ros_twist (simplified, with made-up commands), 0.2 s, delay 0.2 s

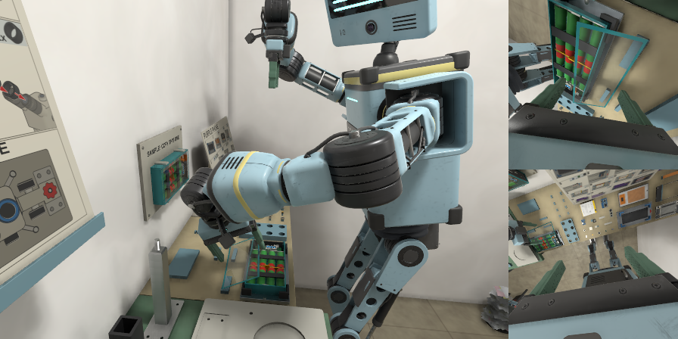R 366 21 445, 0 0 -100, 0 -100 0, 110. L 402 356 58, -32 -36 -88, 92 11 -38, 96. Base. Camera 299 942 458, 12 -94 -31, -99 -14 3

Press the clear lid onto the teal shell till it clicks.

right_twist: {linear: {x: 0.000, y: 0.000, z: 0.000}, angular: {x: 0.00, y: 0.00, z: 0.00}}
right_gripper: {position: 0.110}
left_twist: {linear: {x: -0.002, y: -0.001, z: -0.004}, angular: {x: 0.00, y: 0.00, z: 0.00}}
left_gripper: {position: 0.097}
cmd_vel: {linear: {x: 0.000, y: 0.000}, angular: {z: 0.00}}
